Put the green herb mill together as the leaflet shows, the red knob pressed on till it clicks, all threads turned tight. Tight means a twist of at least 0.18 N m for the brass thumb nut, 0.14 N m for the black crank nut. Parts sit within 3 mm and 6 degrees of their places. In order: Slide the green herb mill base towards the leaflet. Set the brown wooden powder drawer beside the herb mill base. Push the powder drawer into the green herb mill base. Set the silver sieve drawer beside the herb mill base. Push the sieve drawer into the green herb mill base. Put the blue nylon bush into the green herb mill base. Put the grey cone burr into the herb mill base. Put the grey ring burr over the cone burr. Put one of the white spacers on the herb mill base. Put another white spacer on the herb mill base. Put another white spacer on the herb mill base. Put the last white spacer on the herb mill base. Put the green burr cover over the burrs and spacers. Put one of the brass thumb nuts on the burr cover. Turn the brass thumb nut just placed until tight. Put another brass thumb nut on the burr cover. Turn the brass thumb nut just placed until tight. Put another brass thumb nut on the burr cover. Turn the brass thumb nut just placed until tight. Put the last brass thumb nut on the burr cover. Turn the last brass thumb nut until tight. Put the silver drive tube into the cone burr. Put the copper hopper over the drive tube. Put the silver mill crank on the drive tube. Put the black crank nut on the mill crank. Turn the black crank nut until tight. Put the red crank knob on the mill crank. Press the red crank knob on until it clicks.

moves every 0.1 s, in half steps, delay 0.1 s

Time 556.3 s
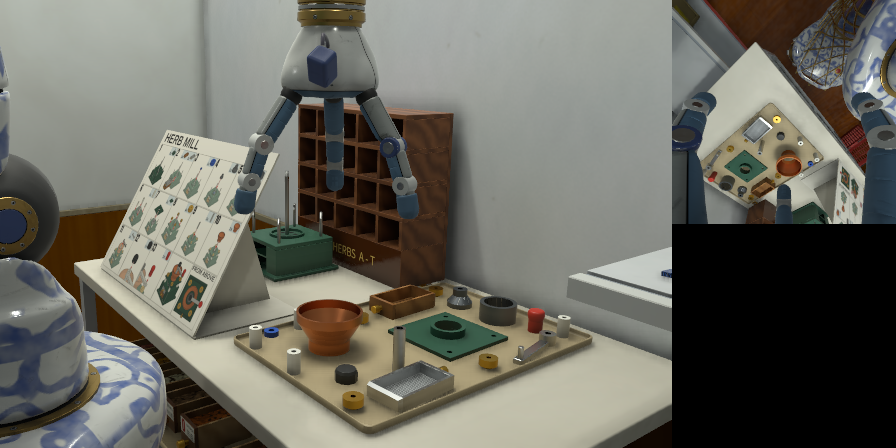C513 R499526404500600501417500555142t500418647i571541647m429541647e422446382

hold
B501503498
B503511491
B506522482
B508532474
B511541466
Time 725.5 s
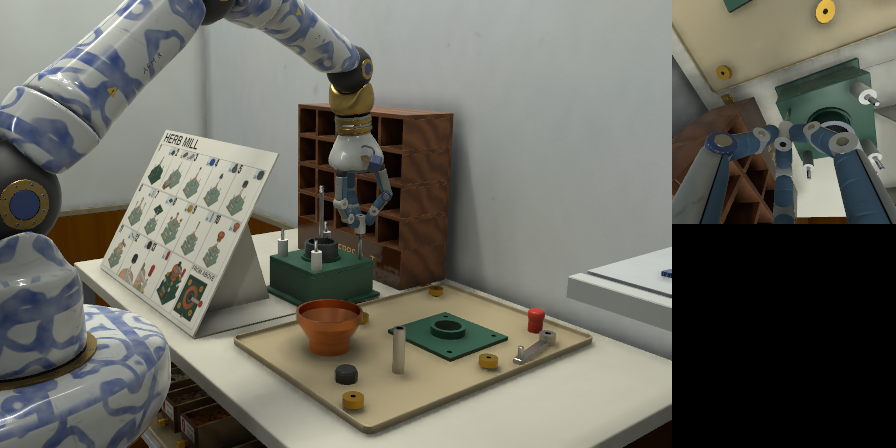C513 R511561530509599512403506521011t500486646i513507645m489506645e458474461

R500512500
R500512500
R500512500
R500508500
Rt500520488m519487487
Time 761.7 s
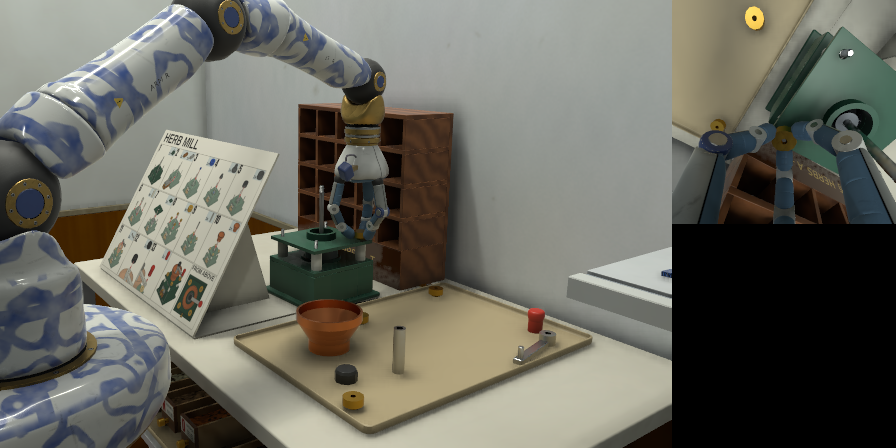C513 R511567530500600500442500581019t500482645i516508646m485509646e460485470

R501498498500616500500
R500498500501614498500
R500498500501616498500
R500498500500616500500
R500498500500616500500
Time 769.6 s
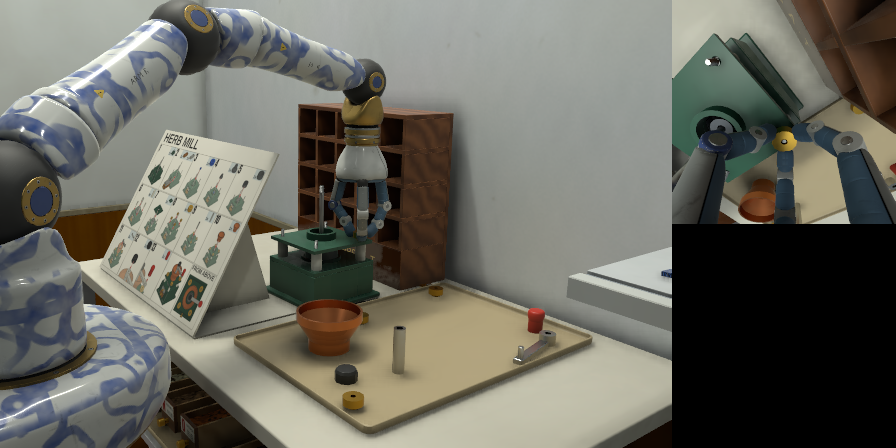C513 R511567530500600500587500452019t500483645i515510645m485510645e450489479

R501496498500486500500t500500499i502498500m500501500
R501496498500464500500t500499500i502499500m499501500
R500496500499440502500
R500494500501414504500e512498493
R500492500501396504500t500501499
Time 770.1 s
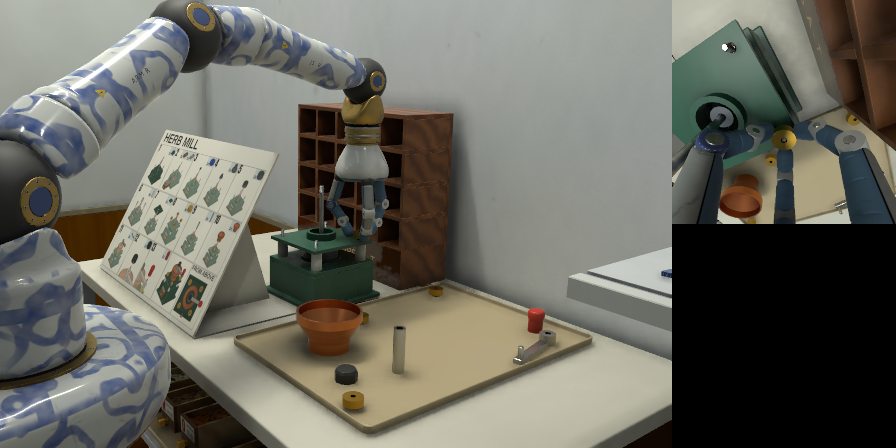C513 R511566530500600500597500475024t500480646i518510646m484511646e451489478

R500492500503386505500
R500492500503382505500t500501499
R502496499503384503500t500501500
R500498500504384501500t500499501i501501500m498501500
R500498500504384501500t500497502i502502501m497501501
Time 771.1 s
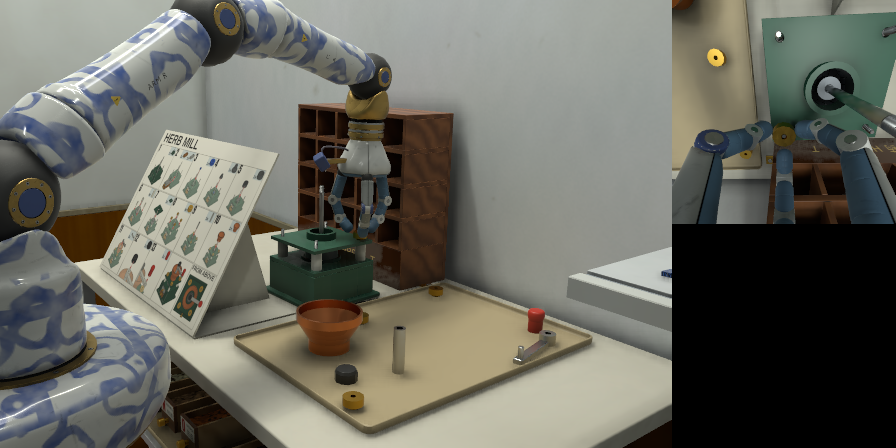C513 R511565530497600500478499598029t500477647i520511646m481512647e459486472

R500500500504384501500
R500500500504382499500
R500502500502384499500
R498506499503384497500
R500510500501384496500e504496493
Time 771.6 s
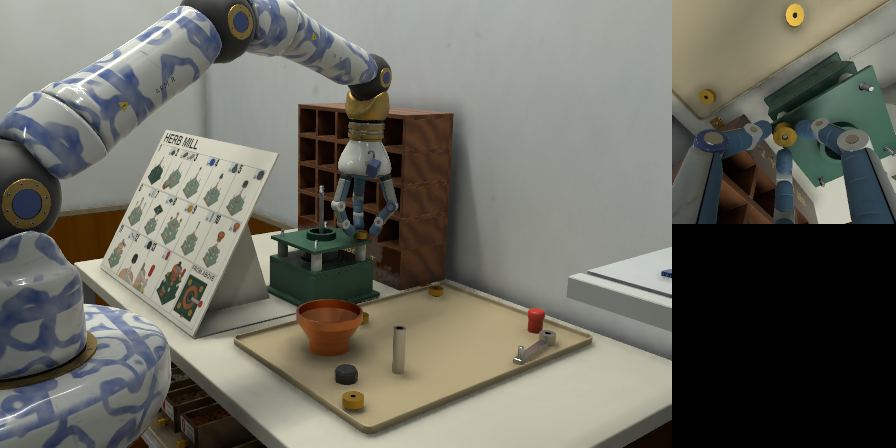C513 R511565530497600500405497530030t500477647i520511646m481512647e463486468

R500508500501390496500
R498506501501428498500
R500502500501472498500
hold
hold
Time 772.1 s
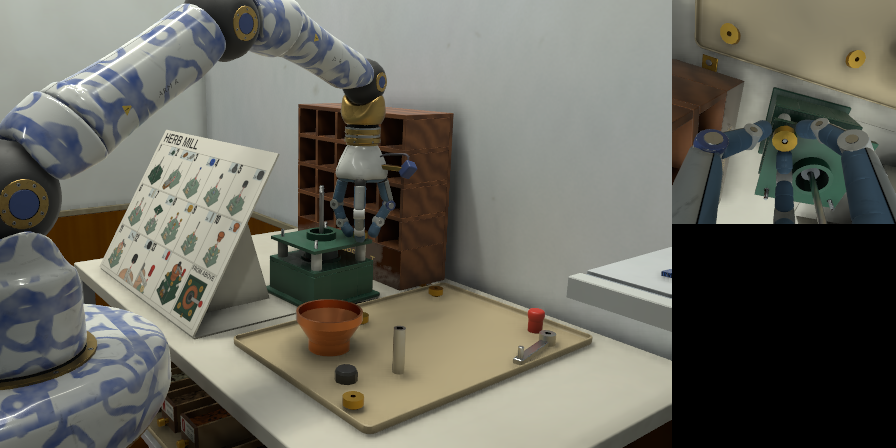C513 R511567530500600500409500458030t500477647i520511646m481512647e464485467

Rt500503500i498499500m502498500
Rt500505500i496498500m504497500
Rt500505500m504497500
R500498500i496498500
Rt500505498i493496497m508495496
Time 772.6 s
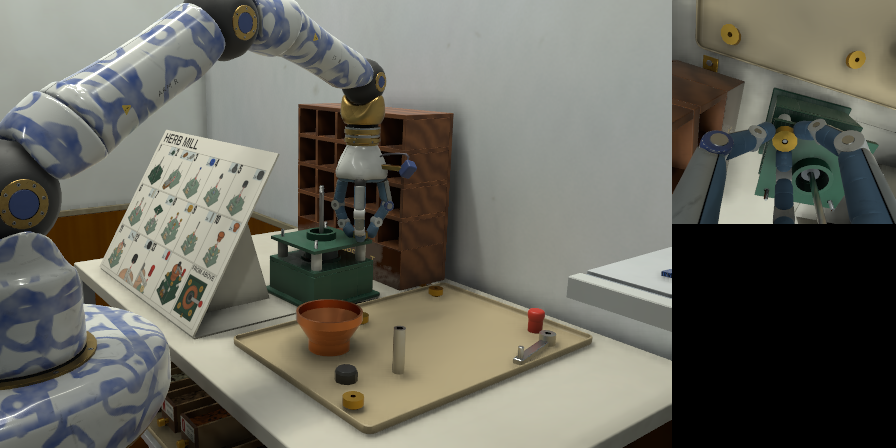C513 R511567530500600500409500459023t500481647i518510647m483510647e464485467

Rt500513493i483491490m518490489
Rt500518490i477487485m524486484
Rt500516491i479488487m522487486
Rt500518490i476487484m525486483
R501498498500506500500t500519489i475486483m525485482
R501498498500512500500
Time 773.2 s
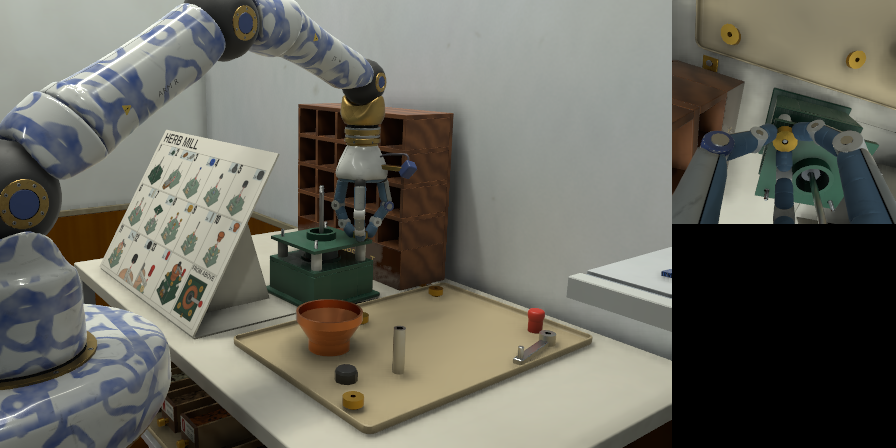C513 R511567530500600500409500459019t500484646i516509646m485509646e464485467

R500496500500516500500
R500496500500520500500
R501498498500522500500
R501498498500522500500i474488483
R501496498500522500500
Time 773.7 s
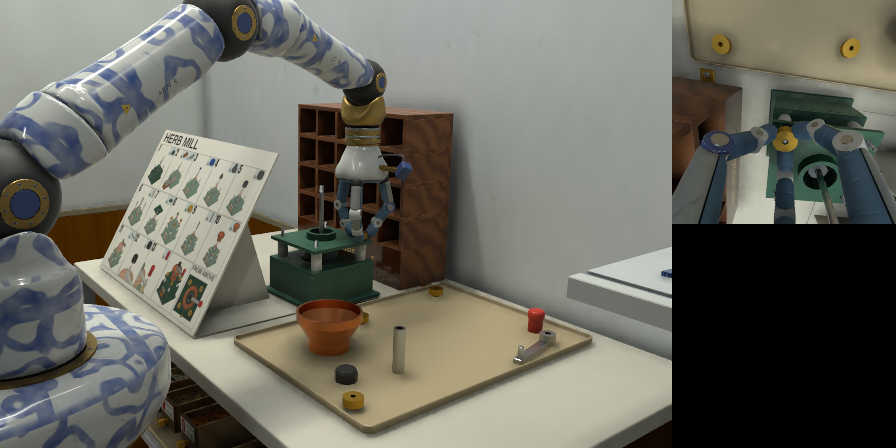C513 R511567530500600500403500475019t500484645i517508646m486510646e464485467

R499496498500524500500
R498496499500524500500
R498496499500522500500
R501496498500522500500i473488483m524483483
R501496498500524500500
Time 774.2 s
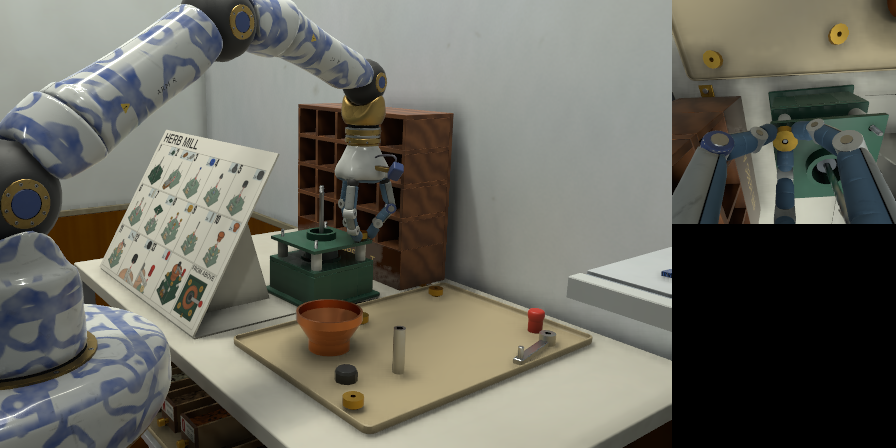C513 R511567530500600500400500494019t500484645i517508646m486510646e463485468

R499498498500526500500
R499496498501528498500
R498496499500530500500
R498496499500530500500i473490483m523482483
R498496499500524500500
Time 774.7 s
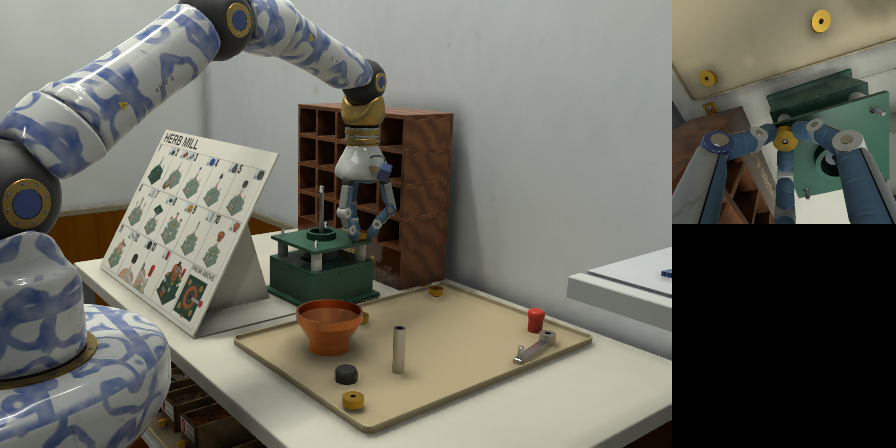C513 R511567530500600500402500519019t500483645i517507646m486510646e462485468

R499496498500516500500
R501496498500510500500
R501496498500510500500
R498496499500512500500
R498496499500512500500i472491483m522481483
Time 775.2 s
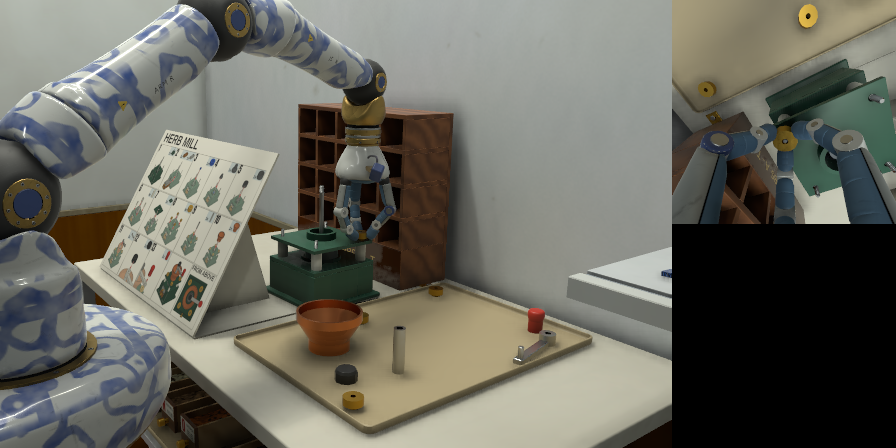C513 R511567530500600500405500531019t500483645i517507646m486510646e462485469

R498496499500510500500
R498496499500510500500
R499496498500512500500
R499496498500512500500
R500496500500512500500i471492482m522480483
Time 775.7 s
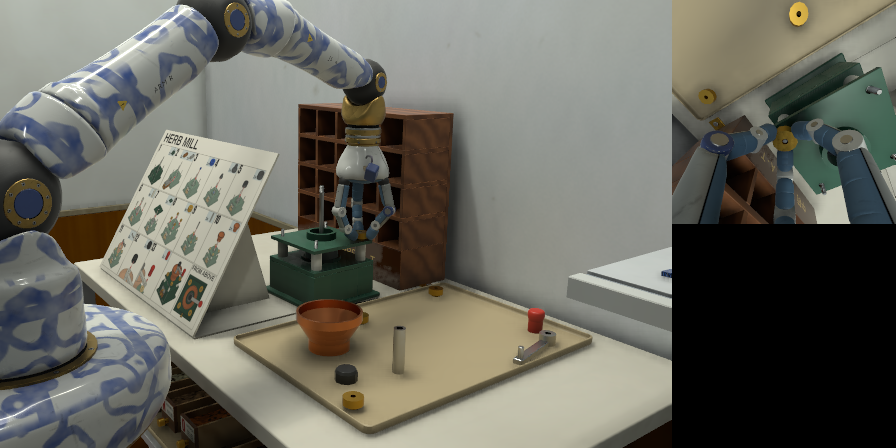C513 R511567530500600500408500540019t500483645i517508646m486510646e461485469

R498496499500510500500
R498496499501510498500
R498496499501512498500
R500496500500512500500
R500498500500498500500
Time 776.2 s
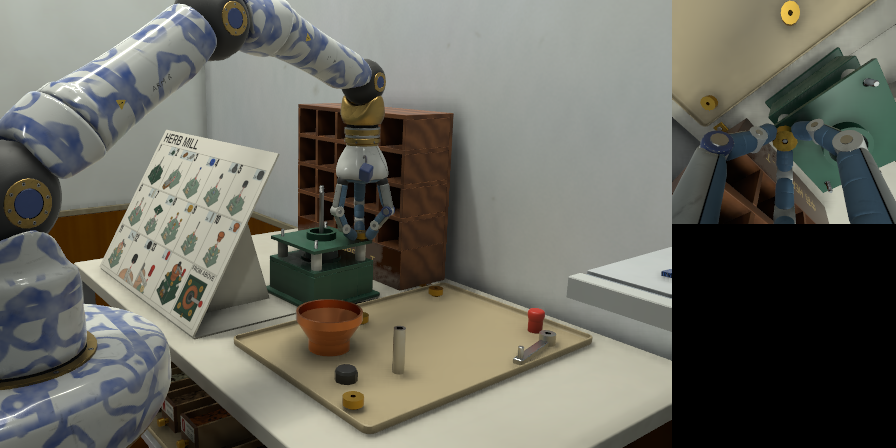C513 R511567530500600500412500548019t500483645i517508645m485509646e461485469

hold
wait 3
Rt500515493i477493488m518486489
R500496500t500505498i492498497m506494497
Rt500499500i501500500m499500500
R499492498t500499500i501501500m499500500
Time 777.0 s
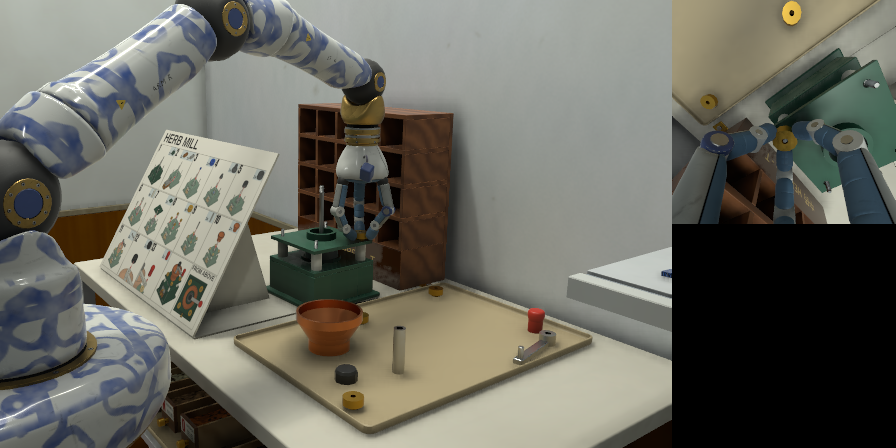C513 R511567530500600500411500546021t500482646i517508646m485510646e461485469

R497472487500504500500t500499499i501501499m498500499
R498456468500510500500t500499499m499500499
R496470429500522500500m500500499
R495496393500532500500t500498501i501501501m498501501
R493512372500538500500t500498501i501502501
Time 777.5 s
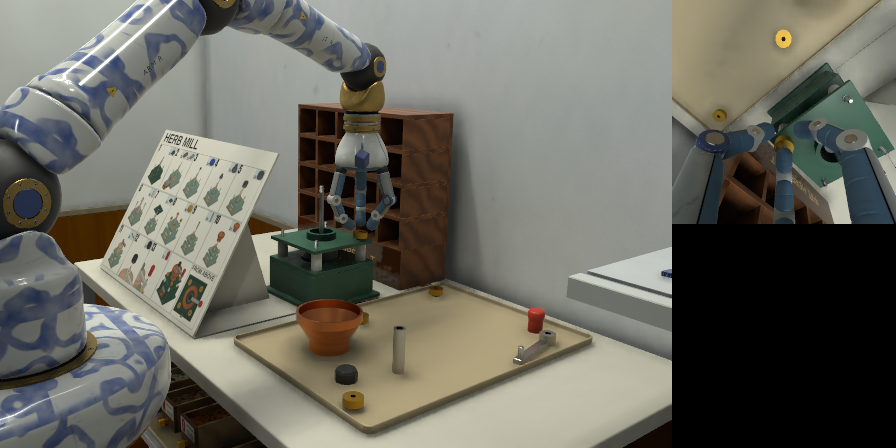C513 R511561520501600500417500555025t500480645i519509645m483510646e458477464

R491516369499540502500t500498501
R492516367499540502500t500498500m499501500
R493516365498540501500
R492516367498540501500t500499500
R492516367498540501500m499500500
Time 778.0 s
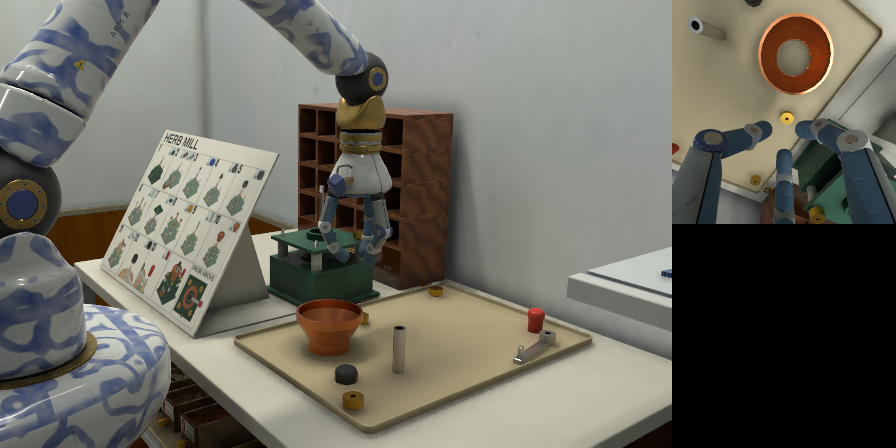C513 R509565486500600500441500581029t500477646i519511646m481512646e452461447

R492516367499540502500
R492516369500540500500e484478459
R492516367498540499500
R491514369498538501500
R493514380498536501500
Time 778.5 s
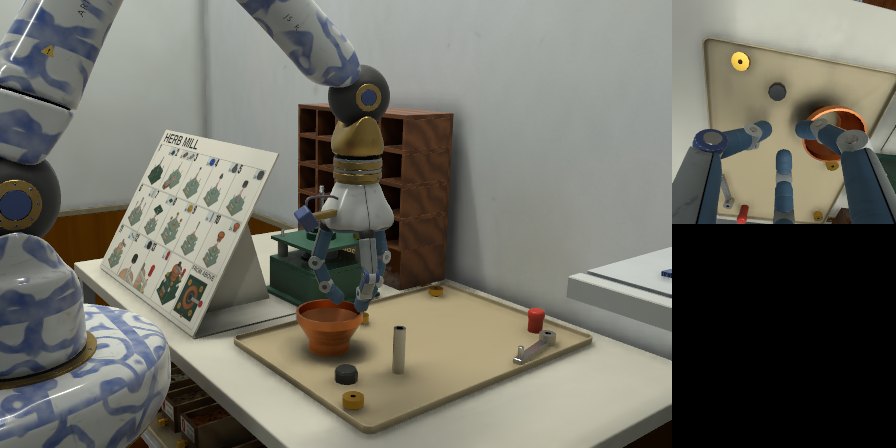C513 R507570452501600501474499597029t500477646i519511646m480511647e448454434

R494514397498532501500
R495516426498522499500
R498518454498514499500
R499516479
R500512494
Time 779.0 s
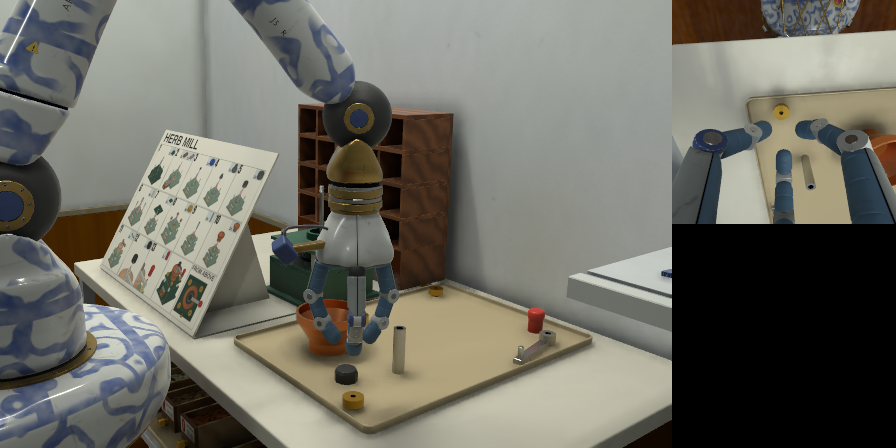C513 R506574431500600500496500600029t500477646i519511646m480511647e449453428

R500508500500500500500
hold
hold
R500498500
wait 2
R502522501t500498500i502502500m498501500
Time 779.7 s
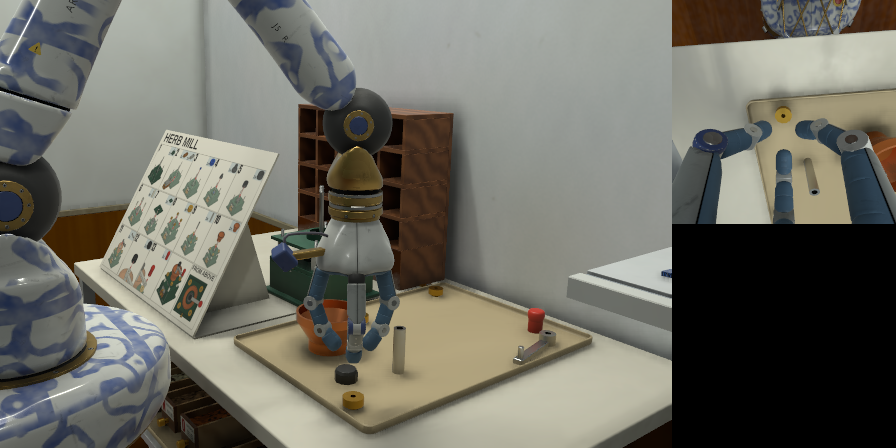C513 R506575431500600500496500600029t500477646i519511646m480511647e450453428

R504546501
R504560501
R502558501500500500500
R500550500
R500540500
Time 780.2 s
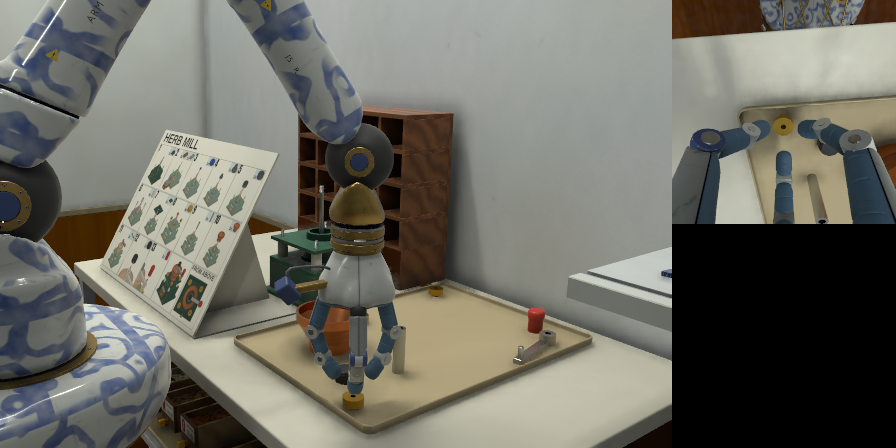C513 R507586431500600500496500600034t500475646i521513646m478512647e458458431

R500522500
hold
hold
hold
Rt500504500i497498500m504498500
hold
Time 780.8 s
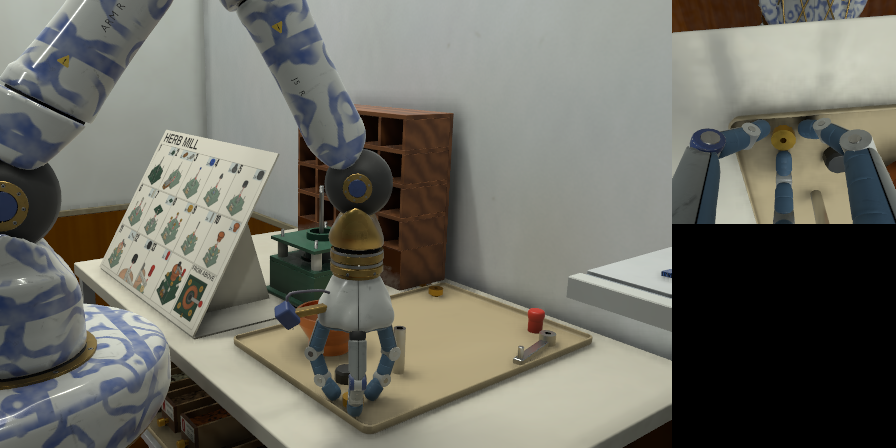C513 R507591431500600500496500600034t500475646i521513646m478512647e462461431

Rt500504500i497498500m504498500
Rt500504500i497498500m504498500
Rt500501500i500499500m501499499
Rt500511495i486492493m515491492
Rt500521489i474485483m527484482
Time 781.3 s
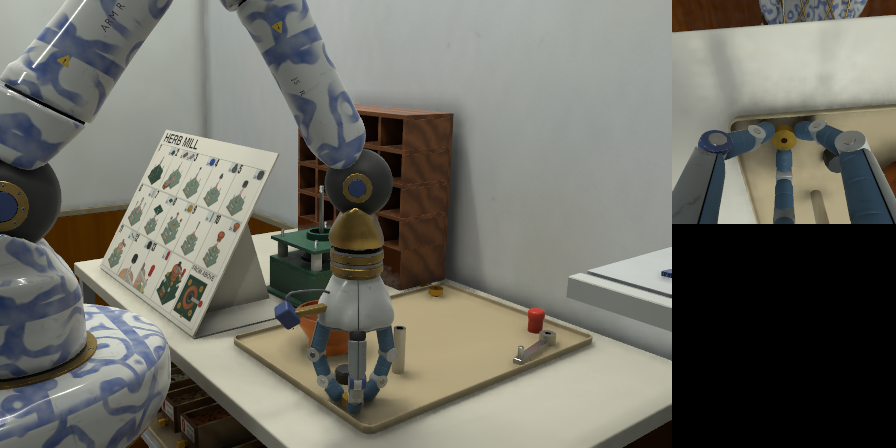C513 R507591431500600500496500600024t500480646i518510646m483510647e462461431

Rt500519490i477487485m523486485
R501486504500504500500t500521489i475486484m525486483
R502464515500512500500t500520489i476486484m524486484
R504446540500532500500t500519490i477487486m524487485
R506442576500558500500t500518490i478487486m523487485
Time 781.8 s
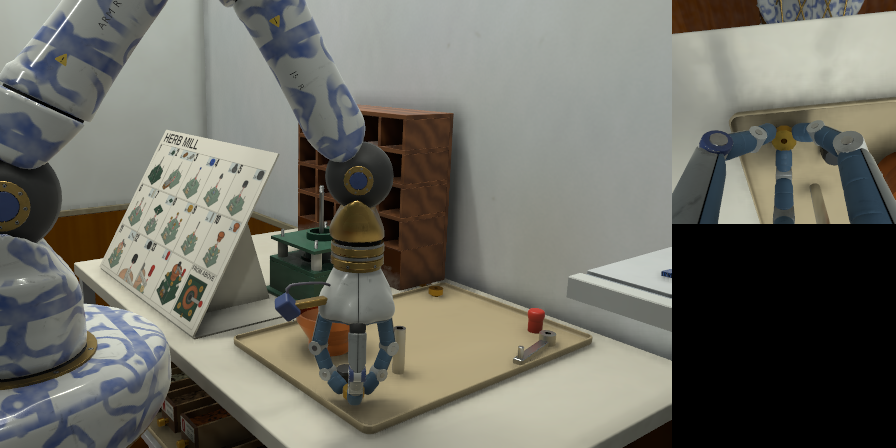C513 R507588432500600500500500600019t500483645i515509645m485508645e460459432

R510444602500576500500t500519490i477486485e453496558
R511444615500580500500t500521488i474485482m526485482e457502561
R508444618500582500500t500523486i472484479m529483479
R506446618500586500500t500524485i471483478m530483477
R502450615500588500500
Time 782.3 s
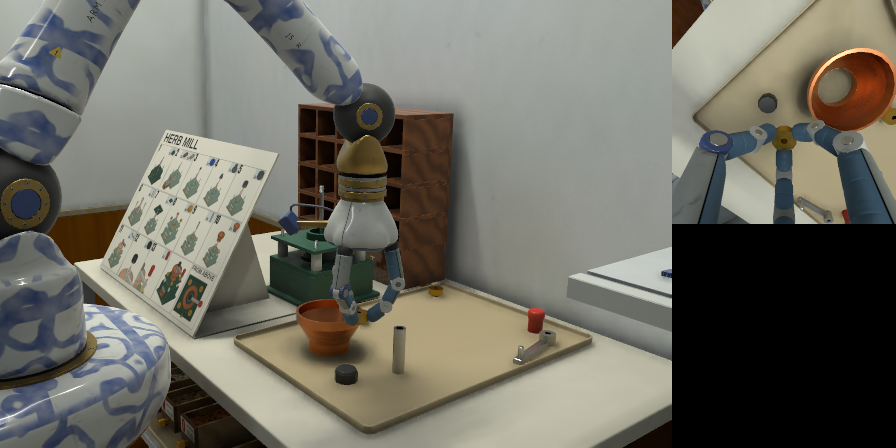C513 R509573457500600500558500581018t500483645i515509645m485509645e448458444

R496454615501588498500t500525485i470482477m531482476
R486462612501574498500i468481475m532481475
R473466617501552498500t500526484i468481474m532480474
R460472618500528500500
R451476615502512501500e469518539
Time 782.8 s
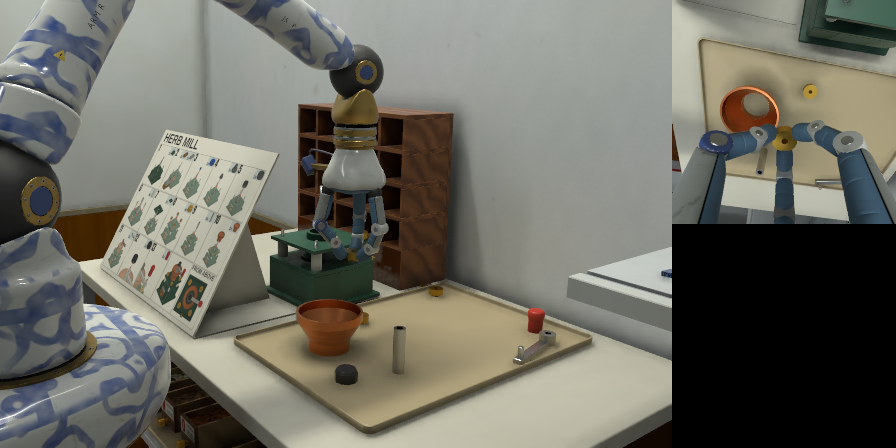C513 R506562488500600499596500527018t500483645i515509645m486509645e440462457

R449482606
R450486594502502501500
R463498569
R479516538
R492526514
